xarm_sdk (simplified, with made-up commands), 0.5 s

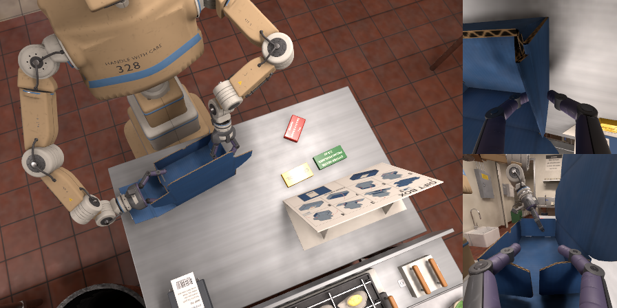R 423 -124 903, 0 100 -8, 100 0 -3, 62, tips 0 -40 146, 0 38 147. L 433 100 864, 46 -19 -86, 4 98 -20, 22, tips 0 19 144, 0 -20 145. Base. Camera 777 -81 2081, -27 16 -95, 48 88 1
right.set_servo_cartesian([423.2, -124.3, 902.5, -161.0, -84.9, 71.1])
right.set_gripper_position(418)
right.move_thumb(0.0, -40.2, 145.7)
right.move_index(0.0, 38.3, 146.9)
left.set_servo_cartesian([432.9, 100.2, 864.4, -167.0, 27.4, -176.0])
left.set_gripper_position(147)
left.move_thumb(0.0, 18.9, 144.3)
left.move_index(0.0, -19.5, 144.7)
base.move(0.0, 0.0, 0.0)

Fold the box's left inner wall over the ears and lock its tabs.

right.set_servo_cartesian([421.5, -124.7, 897.9, -149.7, -84.3, 59.9])
right.move_thumb(0.0, -38.9, 145.8)
right.move_index(0.0, 38.5, 146.0)
left.set_servo_cartesian([430.9, 103.9, 853.7, -180.0, 45.1, -179.5])
left.set_gripper_position(1)
left.move_thumb(0.0, 7.3, 140.8)
left.move_index(0.0, -1.4, 139.3)
base.move(0.0, 0.1, 0.0)
